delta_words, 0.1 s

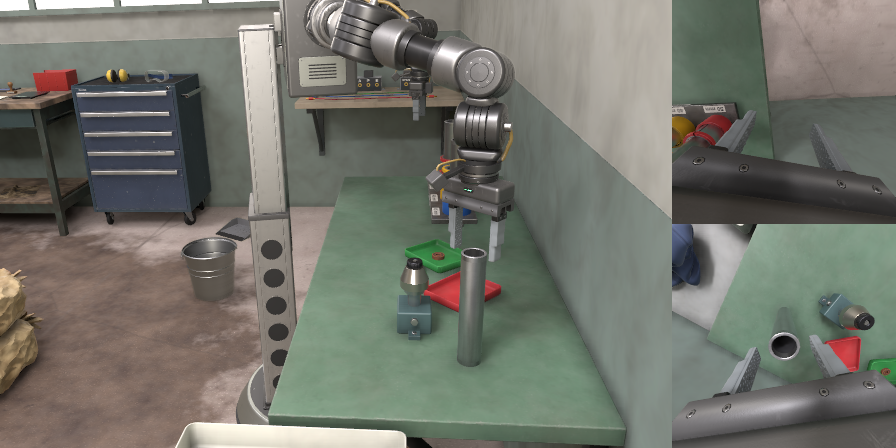R 220 421 957, 0 100 0, -66 0 75, 69. L 279 436 2168, 0 100 0, 37 0 93, 75. Base. Camera 646, -1 36 93, 100 4 0

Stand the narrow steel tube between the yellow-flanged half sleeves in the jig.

R down 14 L right 0 B500500500
